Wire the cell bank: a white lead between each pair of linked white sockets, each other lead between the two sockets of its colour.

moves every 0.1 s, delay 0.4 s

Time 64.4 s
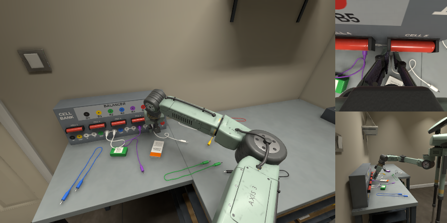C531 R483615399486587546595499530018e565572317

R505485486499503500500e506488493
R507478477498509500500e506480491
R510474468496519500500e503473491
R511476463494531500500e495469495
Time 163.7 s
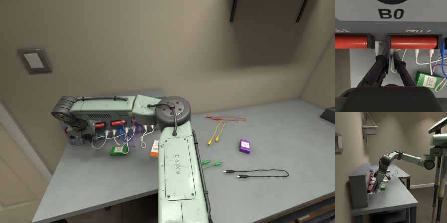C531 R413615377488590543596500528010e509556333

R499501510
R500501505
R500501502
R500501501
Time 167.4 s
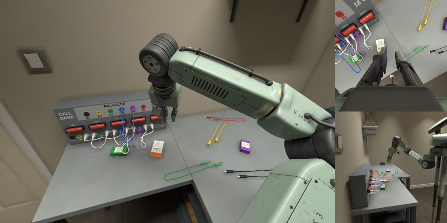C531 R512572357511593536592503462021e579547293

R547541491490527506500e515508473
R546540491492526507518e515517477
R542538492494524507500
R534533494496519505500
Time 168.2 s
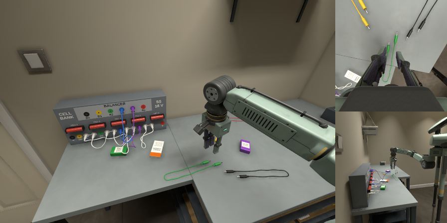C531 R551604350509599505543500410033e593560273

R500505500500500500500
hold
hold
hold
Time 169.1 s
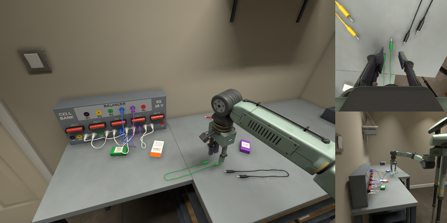C531 R555611350508600503537500407038e595564271

R505519501500501501500
R501515500
R500512500
R495507499
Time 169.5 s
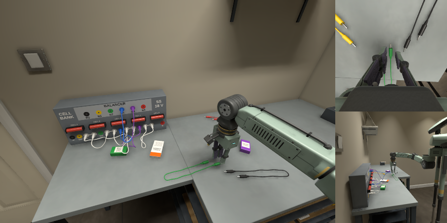C531 R560619351504600501533500405022e596569270

R490503497
R488501496
R488501496
R492501497
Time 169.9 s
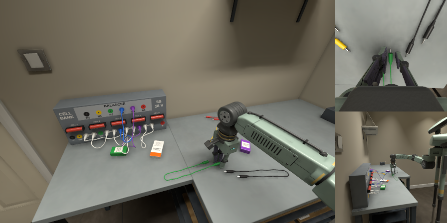C531 R560624351503600501532500405022e597571269

hold
hold
R500501500499500500479
hold
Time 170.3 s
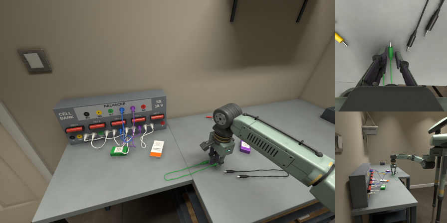C531 R555624350504600502532501405021e597572270

hold
R500501500500500500500
hold
hold
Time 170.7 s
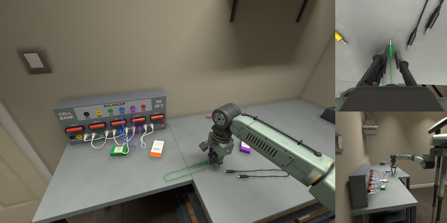C531 R555624350504600501532500405015e597572270

hold
hold
R500494500
R500485500
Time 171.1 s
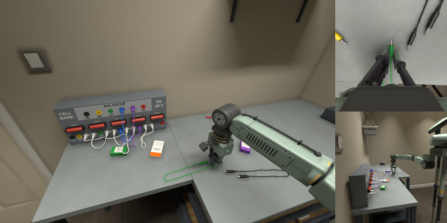C531 R555624350504600501532500405010e597572270

R498472500e497483501
R494461499e495477503
R485451498e493474506
R477446498501500500500e490471509
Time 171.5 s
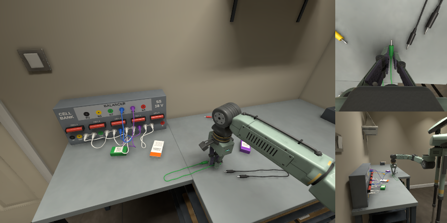C531 R555622349503600501532500405010e596571270

R473444498503500499500e488469510
R470444497504499499500e487468508
R464448497504498499500
R456456496505496499500
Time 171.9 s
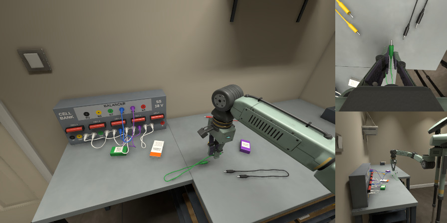C531 R549602349504600502532501405010e593559272

R448470495506492498500
R440483494506489498500e482481520
R437493494506487499500e480484523
R436498494505487500500e479490528
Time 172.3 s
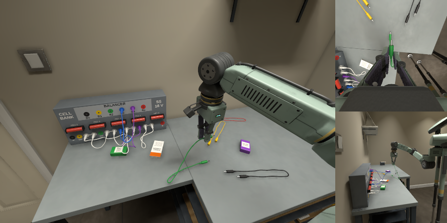C531 R536582348505600508534506406010e589549275

R436501493504487501500e477502540
R435501493502486501500e471502543
R436501494501486501500e466500542
R436500493501487500500e460503544
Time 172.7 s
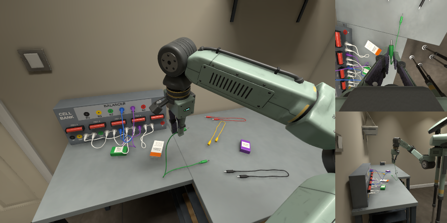C531 R507575344506598519551513415010e578539287

R435500493501487500500
R435501493501486500500
R435500493501486501500e449504535
R436500493501487501500e446507533
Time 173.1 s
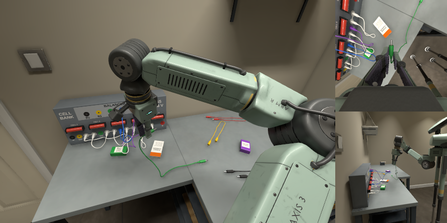C531 R483575341502598522565515426010e568540301

R435501493501487500500e444500524
R435500493502486500500e443494515
R435500494502485500500e440506517
R437505498502484499500e439515516
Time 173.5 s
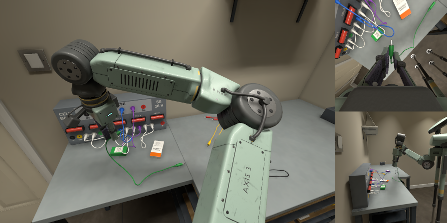C531 R452575337497597522580516442010e541541320

R450519510501481496500e452520513
R466532524501476493500e467522511
R489542536499475492500e489526511
R508547541498476492500e507523509
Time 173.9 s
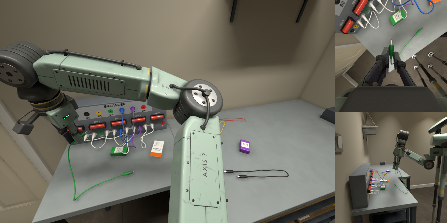C531 R428576335494597523590515458010e521540325

R517549544498477494500e517523509
R518546543499478496500e520524508
R515541538501481499500e518525507
R512536534502485500500e517522505
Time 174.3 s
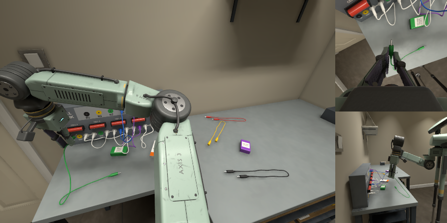C531 R417592347498598520600503494010e507552331

R507525527502490500500
R502516521501495500500
R498510516
R498507513
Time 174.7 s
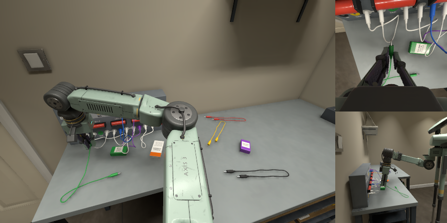C531 R423608362496598519598500520010e512559334

R498504507
hold
hold
hold
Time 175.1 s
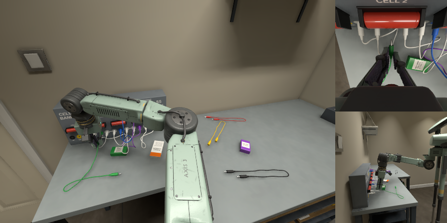C531 R423615371495598520596500527010e513566335

R498500510500498500500
R496500519500496500500
R496500520
R496499515501499501500
R497497509504500501500
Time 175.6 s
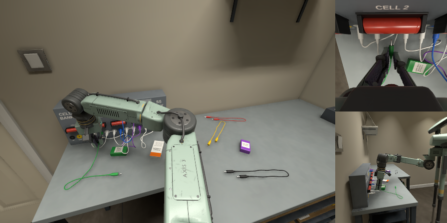C531 R423616372495598520596500527010e512566335

R499496505508500502500
R499496504513500504500e516492498
R499496504516500505500
R499496505516500505500
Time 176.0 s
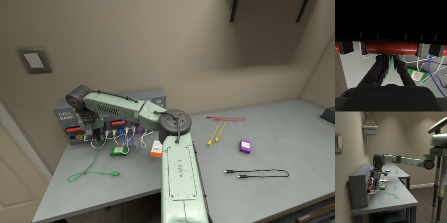C531 R421616379494598520595500530010e509567335

R499500504514500505500
R499499507510500504500
R498498510
R497499510
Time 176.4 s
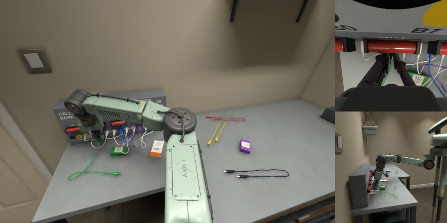C531 R421615380490594534595499530010e514565335

R497499508
R498500508
R499500508
R499500505
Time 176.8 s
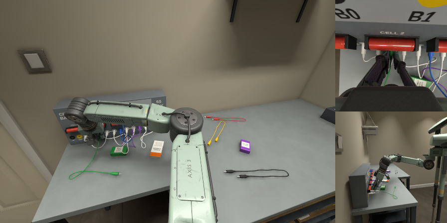C531 R420615381486588545595500530010e517565335

R500499503
R500499502
R500499501502500501500
hold
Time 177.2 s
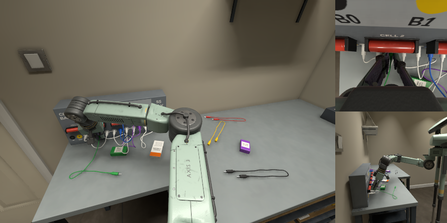C531 R420615381486589544595500530010e517565335

hold
R500499501501500500510
hold
hold
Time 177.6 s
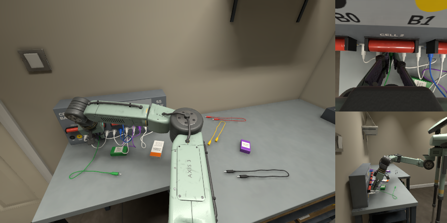C531 R420615381486588545595500530010e518565335

hold
R500499499
R501495495
R503488490e505489497
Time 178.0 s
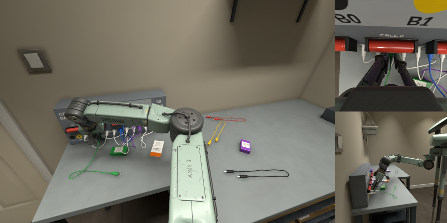C531 R420615381485587546595500530020e518565335

R508477482
R513468473
R518465468499496500500
R521467467498489499500
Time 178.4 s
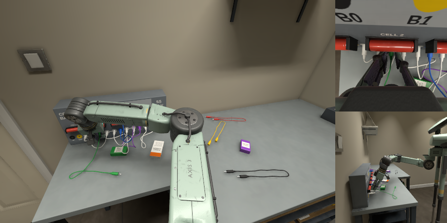C531 R421614380485587546595500530020e519563334

R518478472497474498500e535498491
R512491479496460497500e535513494
R509498484495451497500e529526498
R508500485496447496500e519531501
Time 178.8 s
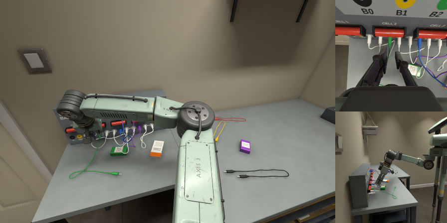C531 R426602370484587546595500532020e525558332

R509501485497446495500e508527503
R509501485498446494500e497522505
R509501485499445494500e490515506
R509501485500446495500
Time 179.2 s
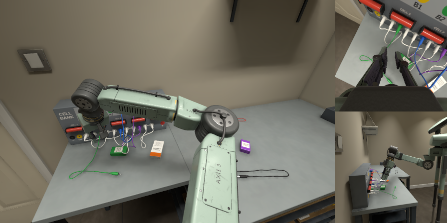C531 R432596359466590526559500581020e540565330

R509501486501445495500
R509503487503446495500e481495505
R508505488504446495500e485478501
R508506489505445496500e485469499
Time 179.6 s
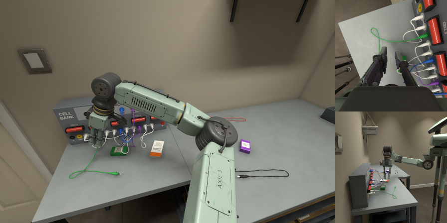C531 R437596353465594494483499598020e537573332

R507507491505446497500e486468497
R507508491505446498500e488476497
R508508492506447499500e491481497
R507508492506446501500e496490498
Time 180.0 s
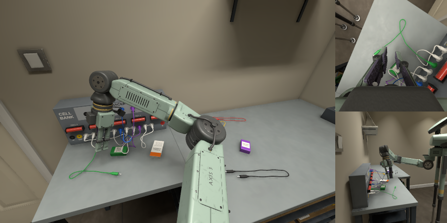C531 R440598348481596478424499565020e532570333

R506508492505445502500e499492498
R506508492504446502500e503493497
R506507492504448503500e506501499
R506508493503450504500e509509501
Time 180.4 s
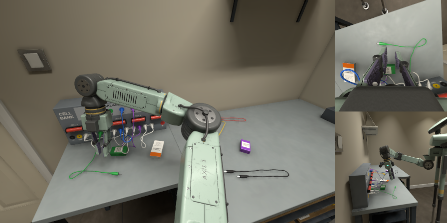C531 R443601344502598480400500491020e527559332

R505510495502461504500e510512501
R503511496501474503500
R501513497500485501500
R500513499500494500500
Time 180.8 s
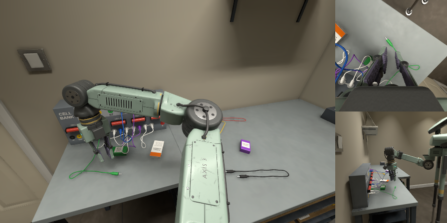C531 R446605341510599494444500417020e529558331

R500509500
hold
hold
hold
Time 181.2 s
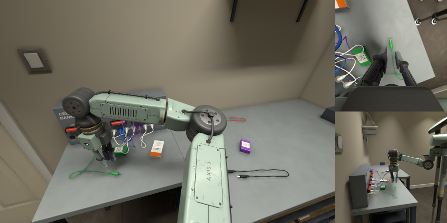C531 R447609339508600498475500403020e531562332

R501507500500498501503
R502515500501496503500
R502523500501495504500e510514500
R502527500500495504500e511513499
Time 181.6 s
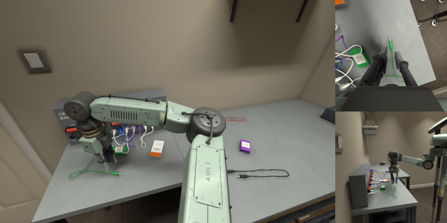C531 R447611339508600498476500403020e531563332

R501524500500496502500e508513500
R501517500e502511501
R500509499e500506501
R500503500e500501500
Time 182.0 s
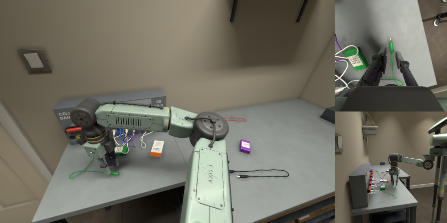C531 R448618339505600499481500402023e534567332

hold
R500501500500500500477
hold
hold
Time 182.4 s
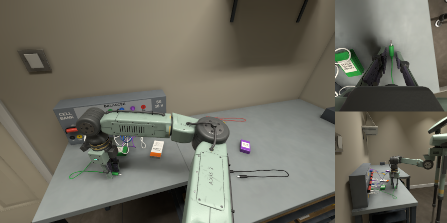C531 R448625339503600500484500401023e536572332

hold
hold
hold
hold
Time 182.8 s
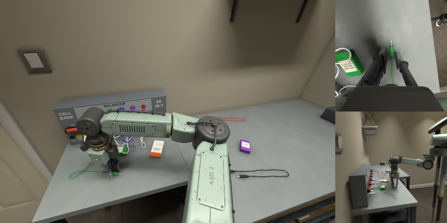C531 R448624339503600500484500401014e536571332

hold
hold
hold
R500493500
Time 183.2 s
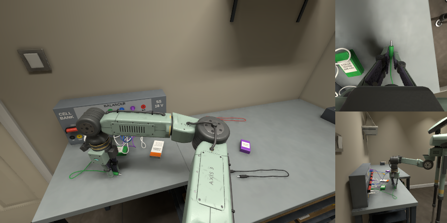C531 R448625339503600500484500401010e536571332

R500484500500502500500
R500472500500507500500
R500464500500515500500e497478497
R500462500500529500500e497472495
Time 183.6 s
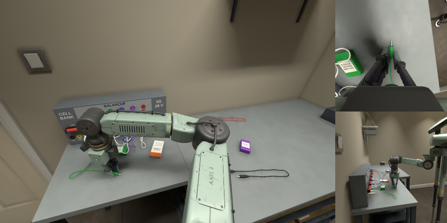C531 R448624339503600500484500401010e536571332

R500464500500541500500e498470493
R500466500499547499500e498471492
R500464500499550500500e498469490
R499465500500549500500e501469488
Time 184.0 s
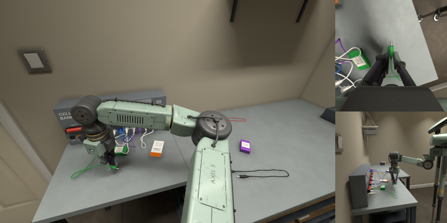C531 R448612339503600499467500405010e535566331

R500465500501550501500e501470487
R500464500501551502500e503482491
R500464501502551503500e504487492
R499465501502550504500e503490494
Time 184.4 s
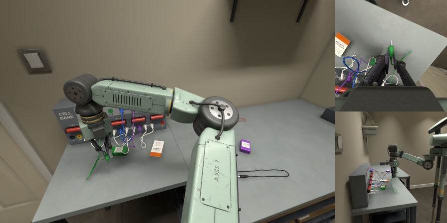C531 R448594339502600497410500456010e535549327

R499466502501550505500e502492495
R498472508500551505500e500492496
R497480515499551504500e496497500
R496488523498553504500e493496500
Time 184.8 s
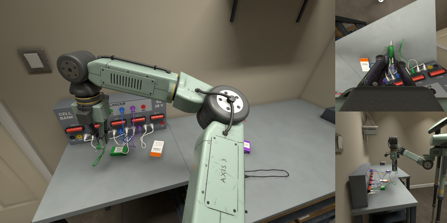C531 R448581339496600499402497520010e536543323

R495495528498552504500e490502504
R494498532498552504500e488501504
R493501532497550503500e487498503
R494504530497551502500e484502506
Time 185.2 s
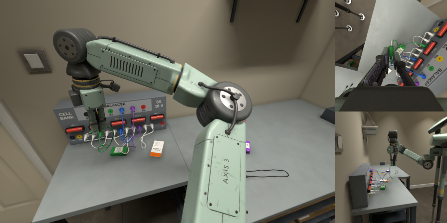C531 R447570345490599504451492587010e535540322

R495509527496551501500e484503506
R496516526496552500500e485500503
R496519523497552500500e486500503
R497520518498548500500e488510507
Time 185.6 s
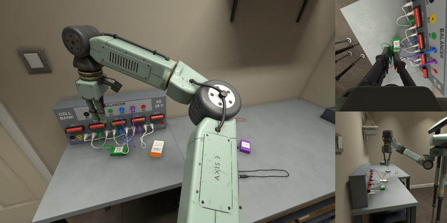C531 R444569357490599507515495599010e531540323

R497520517499542500500
R496518517499529500500
R496513517500516500500
R496510515501507500500
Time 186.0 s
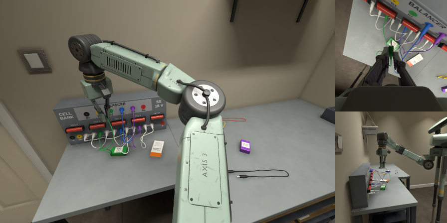C531 R442576367495600507579500561010e524541325

R497507513
R498504507
R499501503500500500500
R500500500
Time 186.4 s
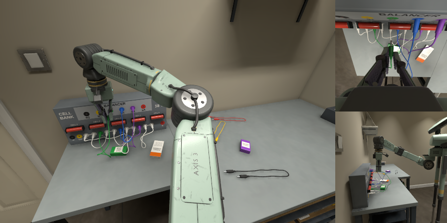C531 R441583375498600507596500527010e518546328

hold
R500500501
R498500509
R496500517500499500500
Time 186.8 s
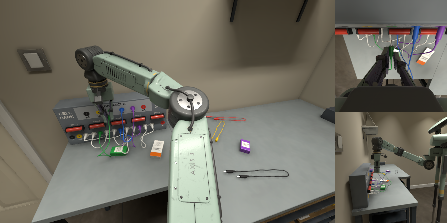C531 R440584377498600507596500527010e516546329

R495500519
R496500515
R497499511
R498499509
R498499510
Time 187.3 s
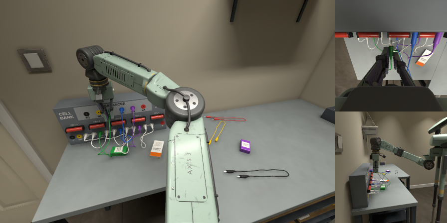C531 R439584381498600507596500528010e513547329

R497499511
R497499511
R497500511
R498500509
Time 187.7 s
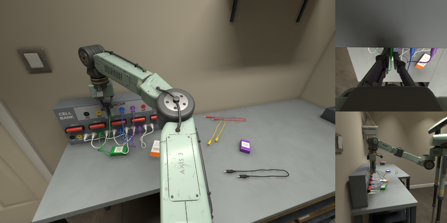C531 R438584385498600506596500528010e508548330

R499500507
R500500505
R500500502e508495498
R500500501502500501500
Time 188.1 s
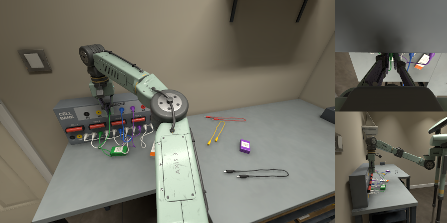C531 R437584387499600505596499528010e505549330

R500500500
hold
hold
hold
